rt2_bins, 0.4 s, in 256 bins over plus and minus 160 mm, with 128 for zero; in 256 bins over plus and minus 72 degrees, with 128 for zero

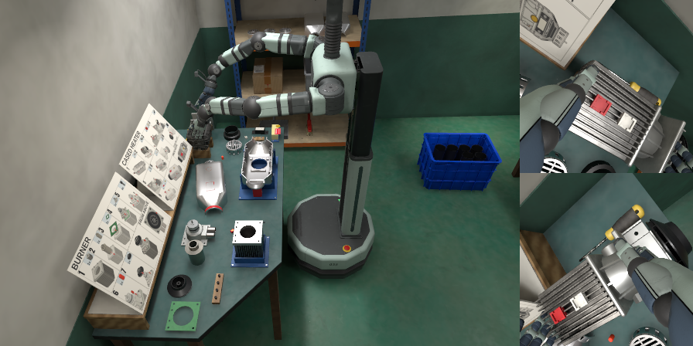R 673 -136 1006, 14 94 -31, 35 -34 -87, 30, tips 47 87 63, 22 125 75, 3 134 78, -16 126 75. L 671 -51 997, 13 -95 -30, -39 -32 86, 29, tips 47 -87 63, 22 -125 76, 4 -134 79, -15 -126 76. Base. Camera 228 1483 2060, 8 -73 -68, -100 -4 -7

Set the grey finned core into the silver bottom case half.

0 128 130 127 128 128 128 213 128 128 128 128 126 131 129 125 131 128 125 130 128 125 128 128 128 128 209 128 128 128 129 128 127 129 130 130 128 130 131 128 128 128
